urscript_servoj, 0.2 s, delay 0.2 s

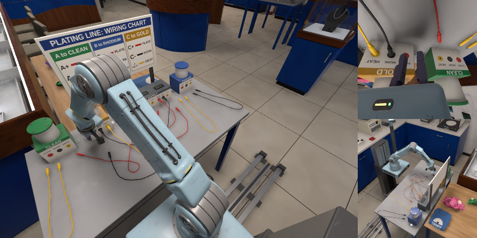R joints -9 44 8 98 -12 28 -15, 631 152 95, 24 12 -96, -43 90 0, 22. Torso joints 546. Base. Camera 1 133 714, 52 -45 -73, -65 -76 0
servoj([-0.1486, 0.7594, 0.1379, 1.7036, -0.2157, 0.4849, -0.2565])
rq_move(179)
set_torso([0.546])
set_base([0.000, 0.000, 0.0000])

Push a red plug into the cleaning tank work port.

servoj([-0.2452, 0.8328, 0.1694, 1.6291, -0.2465, 0.4872, -0.2744])
